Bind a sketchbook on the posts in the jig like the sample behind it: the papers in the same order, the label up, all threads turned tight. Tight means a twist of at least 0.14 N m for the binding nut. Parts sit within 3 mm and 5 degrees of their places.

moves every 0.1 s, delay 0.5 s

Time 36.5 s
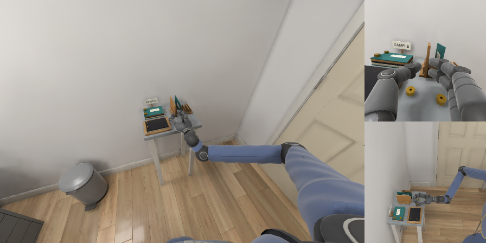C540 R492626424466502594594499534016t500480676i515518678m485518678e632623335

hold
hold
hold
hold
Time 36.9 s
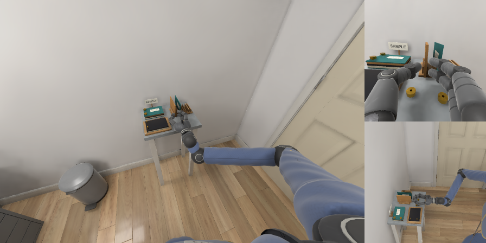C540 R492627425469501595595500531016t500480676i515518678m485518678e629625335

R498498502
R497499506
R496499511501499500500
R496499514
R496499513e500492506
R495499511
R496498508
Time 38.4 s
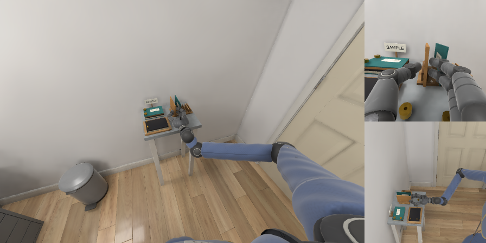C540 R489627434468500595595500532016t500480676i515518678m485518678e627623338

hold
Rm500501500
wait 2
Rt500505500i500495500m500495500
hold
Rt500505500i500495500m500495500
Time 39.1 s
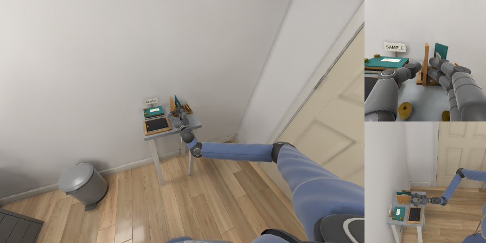C540 R489627434468500595595500532016t500480676i515518678m485519678e627623338

Rt500505500i500495500m500495500
Rt500502500i500495500m500495500
Rt500503499i500497499m500497499
Rt500512495i500491496m500492496
Rt500520490i500486493m500486493
R499496499t500522489i500484492m500484493
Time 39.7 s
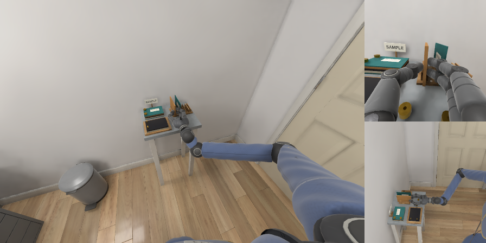C540 R489627434468500595595500532005t500485677i515513679m485513679e627623338

R500493498i500483492m500483493
R501485495
R502475490501499500500e509488502
R501470486502497498500m500484493
R501470484503494494500
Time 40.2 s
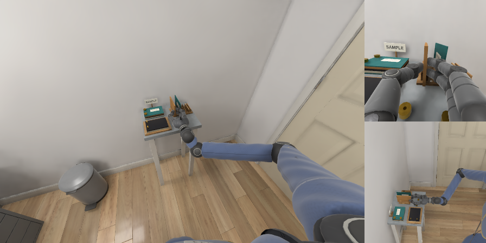C540 R489627434468500595595500532002t500487676i515511678m485512678e627623338

R501475485505490491500
R499483487506486488500e537461495
R497491489508484486500e538458494
R496494490509482485500e535457493
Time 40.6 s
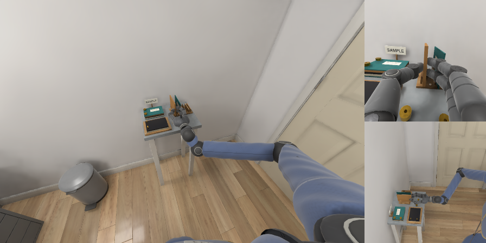C540 R490620431467499594594499533002t500487676i515511678m485511678e630619339

R495496491509481485500
R495497491510481485500
R495498492511481486500
R495499493512481487500
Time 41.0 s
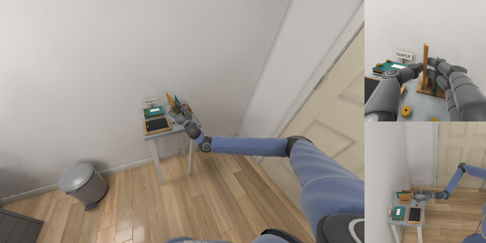C540 R489610425451498587585479548002t500487676i515511678m485511678e643605337

R495499494513481488500e513475497
R495500494513481488500e509476500
R494500495514481489500e505480502
R494500495515481490500e501484504
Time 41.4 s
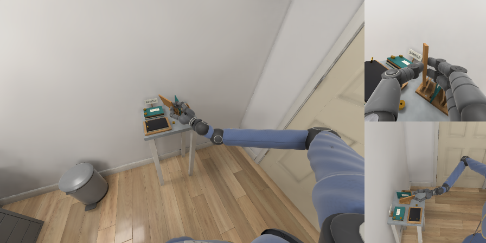C540 R487609421432499573567458561002t500487676i515511678m485511678e653591335

R493501496516481491500e498485507
R493502497516481493500e494487510
R493502497516482494500e491489512
R493503498517482495500e487490515
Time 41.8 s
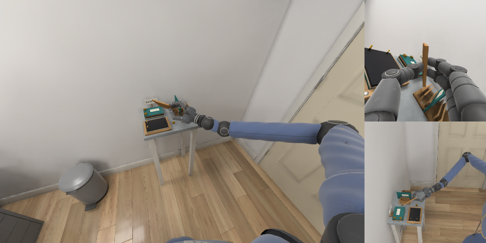C540 R484610418413501550537433565002t500487676i515511678m485512678e657582335

R492504498517482496500
R491504498517482497500
R491504499517482498500
R491505499518481499500
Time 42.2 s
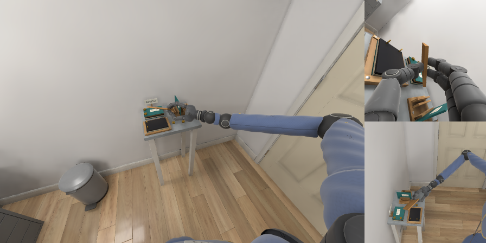C540 R481611416403502525512416553002t500487676i515511678m485512678e655576338

R491506500518481500500
R490506500517482501500
R491505500515484501500
R493503499512488501500e475491518
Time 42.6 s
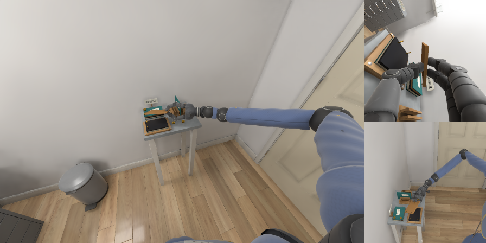C540 R478613415400503503499406534002t500487676i515511678m485512678e647573346

R495501499507492500500
R497499499503497500500
R499498499
hold
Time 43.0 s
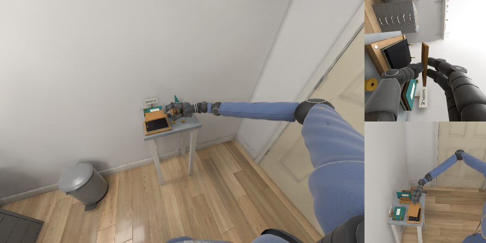C540 R475616414403505477494400507002t500487676i515511678m485512678e635569356

hold
R499500499500500498500
R498501499500500496500
R498503499500500496500
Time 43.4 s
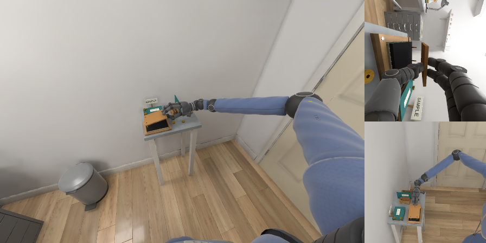C540 R474617414405506468494400498002t500487676i515511678m485512678e631566359

R499506499500501496500
R500506499501501497500
R499506499
R498506499
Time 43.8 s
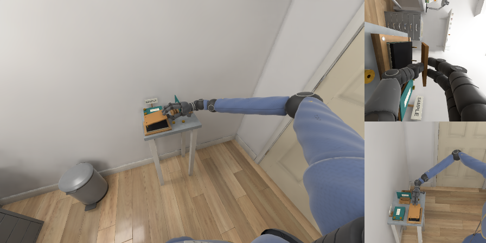C540 R473618414406509468491400498002t500487676i515511678m485512678e631564359

R499504499500500499500
R499501499
hold
hold
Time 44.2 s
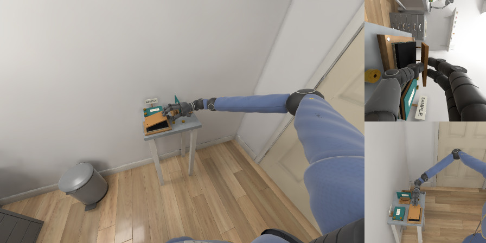C540 R473621414406513469487401497002t500487676i515511678m485512678e631563360

hold
R500498499500500499500t500510496i500491497m500491497
R499498499501500497500t500499500i500499500m500499500
R498498499502500496500t500499500i500501500m500501500
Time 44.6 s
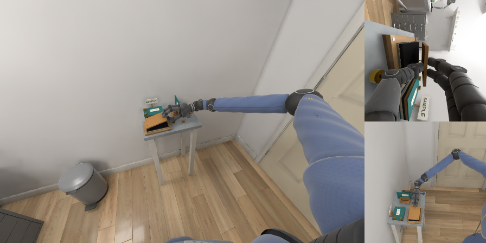C540 R473623414406514469487401497002t500487676i515511678m485512678e630563360

R498499498502500495500t500498500i500503500m500503500
R498500498502500494500t500497499i500504499m500504499
R497501498502499493500t500496500i500505500m500505500
R497501498503499492500t500495500i500504500m500504500
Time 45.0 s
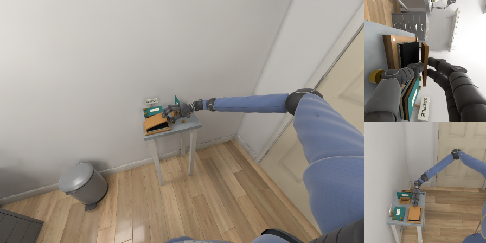C540 R473623414406516469485401497004t500486676i515512679m485512678e630562360

R498503498503500492500t500496500e492478506
R499502499503500492500t500497500
R501502500502500493500
R505501501501500495500
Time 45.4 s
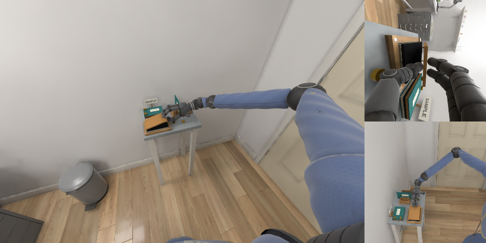C540 R473623414408524469477403494011t500482676i515516678m485516678e629555361

R510499503
R514496504t500501501
R515495504
R516491503499503500500t500502500
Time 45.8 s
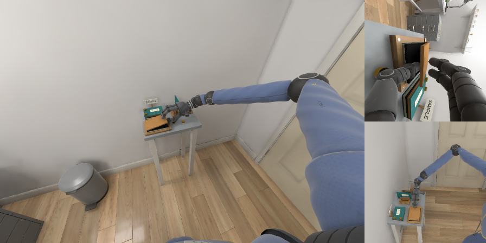C540 R473626414411535470466406490019t500477676i515518678m485519678e626547363

R515489503496506500500t500502500
R513488500492511501500
R511490498488516501500
R510492497486519502500e532519477
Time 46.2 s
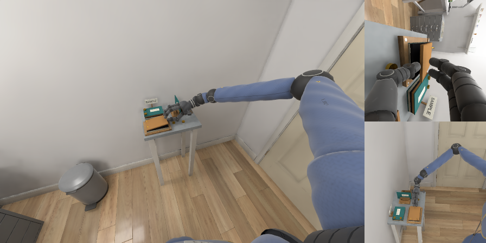C540 R478625416412537470465407490018t500478677i515518678m485519678e629545361

R508492497485520503500e529518478
R507493496485520503500
R508492497486520504500
R508494497486520505500
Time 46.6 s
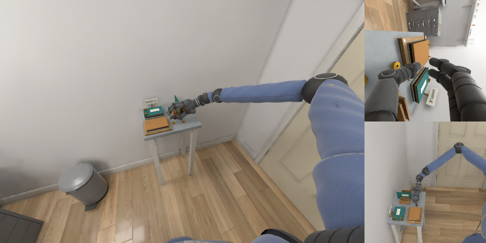C540 R484621417408533481465407506016t500480677i515518678m485519678e640548354

R507495498485520506500
R507496499485520507500e517515482
R507498499486520507500
R506498499487520508500
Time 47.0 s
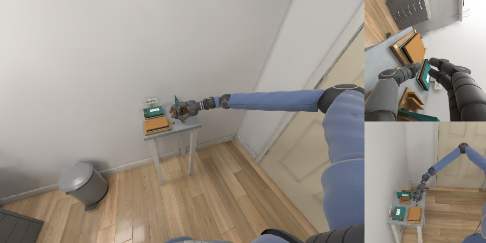C540 R488617417404527506478411539016t500480677i515518678m485519678e652555345

R506498500487520509500
R506500500487519510500
R506501501488519511500
R505503502489519512500e501518495
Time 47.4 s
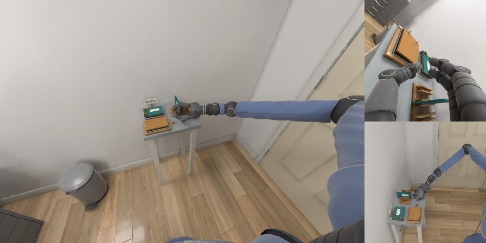C540 R491616417406522526498420560016t500480677i515518678m485519678e659561337

R504503502490519513500
R503503503490519513500
R504505503491519514500
R504506504492519515500
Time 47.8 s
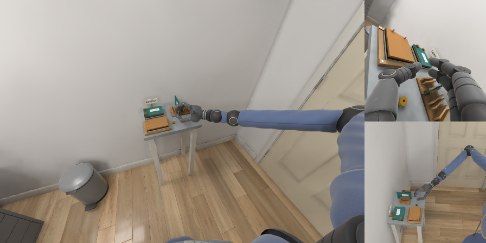C540 R494616418414516548527435571016t500480677i515518678m485519678e663568332

R503507505493519515500e483535506
R502509506493519516500e478537509
R502510507494519517500
R503510508496519517500
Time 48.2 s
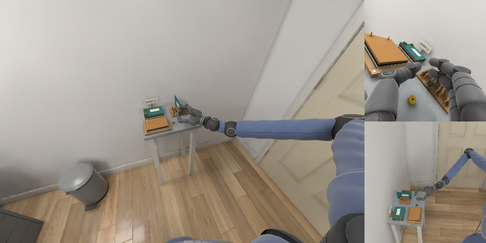C540 R497618421428510568558454568016t500480677i515518678m485519678e661578332

R503510508496519516500
R501509506497516514500
R500506504499512510500e472531506
R500502502500507505500e483516504
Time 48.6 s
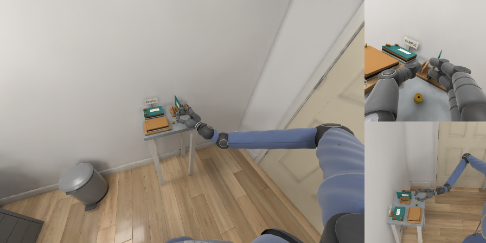C540 R500622424447504585582478552016t500480677i515518678m485519678e652593335

hold
hold
hold
hold
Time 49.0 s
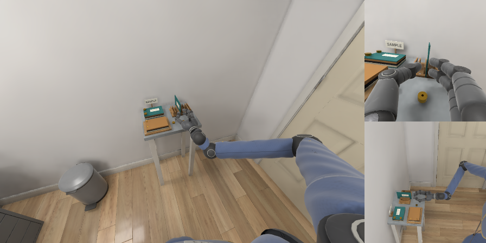C540 R502627427467501595595500533016t500480677i515518678m485519678e640610337

hold
R498498502
R497498506
R495498511
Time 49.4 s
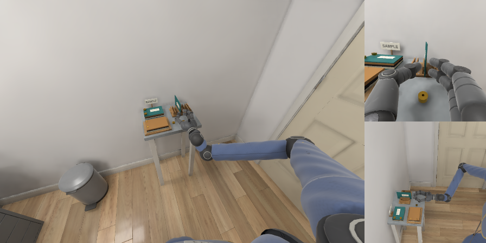C540 R502627428469500595595500531016t500480677i515518678m485519678e638612337

R495499515501499500500
R495498515
R495498513e498493506
R496498509
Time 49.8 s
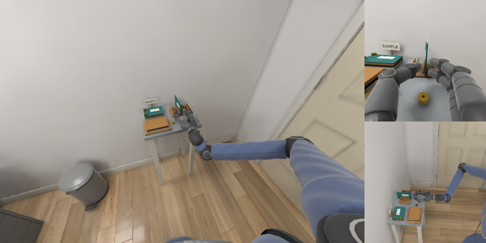C540 R501627430469500595595500531016t500480677i515518678m485519678e638612338

R497498505
hold
hold
R499498499
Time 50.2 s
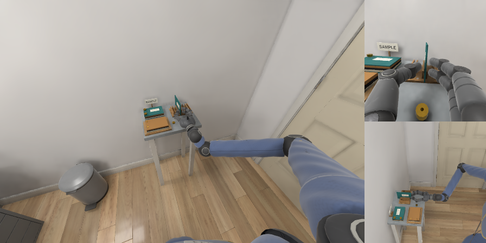C540 R499627436468499595595500532016t500480677i515518678m485519678e636610340

hold
Rt500505500i500495500m500495500
R499499499t500506500
Rt500506500i500494500m500495500
Rt500506500i500494500m500494500
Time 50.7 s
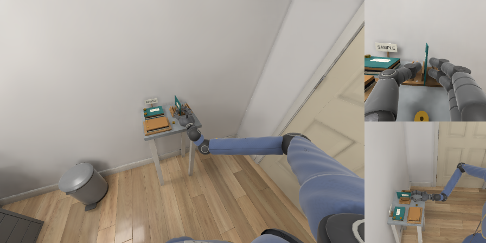C540 R499627437468499595595500532016t500480677i515518678m485519678e635609341

Rt500506500i500494500m500495500
Rt500505500i500494500m500494500
Rt500506497i500496498m500496498
Rt500514493i500490495m500490495
Rt500521488i500485492m500485492
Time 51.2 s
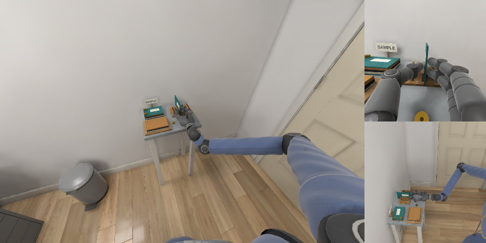C540 R499627437468499595595500532005t500486677i515513678m485514678e635609341

Rt500522488i500483492m500483492
R499498499t500522488i500482492m500483492
R499494498
R500489497
